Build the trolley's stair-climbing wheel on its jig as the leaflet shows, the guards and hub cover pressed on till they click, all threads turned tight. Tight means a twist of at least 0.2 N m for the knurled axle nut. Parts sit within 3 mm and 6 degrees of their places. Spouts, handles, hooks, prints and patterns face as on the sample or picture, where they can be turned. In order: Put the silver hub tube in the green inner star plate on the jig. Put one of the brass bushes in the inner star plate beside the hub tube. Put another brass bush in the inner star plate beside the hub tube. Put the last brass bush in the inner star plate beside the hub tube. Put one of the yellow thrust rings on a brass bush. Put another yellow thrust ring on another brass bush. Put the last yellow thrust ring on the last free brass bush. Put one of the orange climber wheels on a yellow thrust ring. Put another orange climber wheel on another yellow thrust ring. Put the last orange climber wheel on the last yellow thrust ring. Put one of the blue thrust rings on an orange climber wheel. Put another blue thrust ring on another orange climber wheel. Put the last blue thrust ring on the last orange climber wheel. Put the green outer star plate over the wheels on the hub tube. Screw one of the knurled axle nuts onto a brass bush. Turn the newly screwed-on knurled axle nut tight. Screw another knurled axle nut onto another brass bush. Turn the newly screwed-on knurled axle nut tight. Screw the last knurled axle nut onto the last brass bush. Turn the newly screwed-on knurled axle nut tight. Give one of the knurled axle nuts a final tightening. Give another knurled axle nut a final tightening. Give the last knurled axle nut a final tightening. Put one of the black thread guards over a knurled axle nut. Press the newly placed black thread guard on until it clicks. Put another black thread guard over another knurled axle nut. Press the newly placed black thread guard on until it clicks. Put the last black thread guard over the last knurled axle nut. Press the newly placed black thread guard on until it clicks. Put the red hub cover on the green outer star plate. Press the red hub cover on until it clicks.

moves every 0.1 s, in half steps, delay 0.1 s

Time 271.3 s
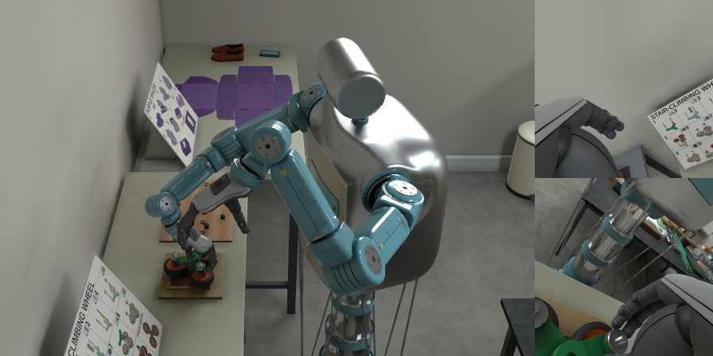C535 R456837622500600499599500483028t515525624i524568625m507568625e476771673 L479709502500600500596500529096t515512623i521394624m504394625e543716488

R500498500502408500500
R500498500504450500500
Re495490486
hold
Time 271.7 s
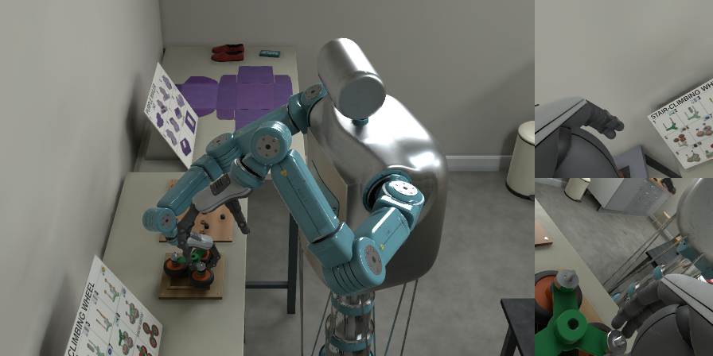C535 R456836622500600500597500526028t515525624i524568625m507568625e474769664 L479709502500600500596500529096t515512623i521394624m504394625e543716488

R498500500
hold
hold
Rt500505500i500495500m500496500
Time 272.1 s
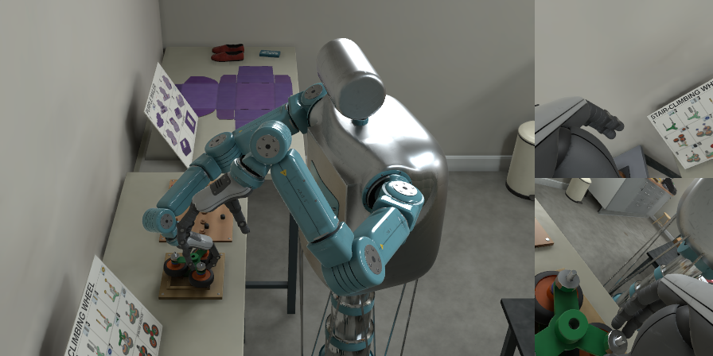C535 R456836622500600501597500525028t515525624i524568625m507568625e474768663 L479709502500600500596500529096t515512623i521394624m504394625e543716488

R500500500498502500500
Rt500505500i500495500m500496500
R500500500500504500500t501500500i500499500m499500500
R500500500500530500500t501507498i499497499m500497499
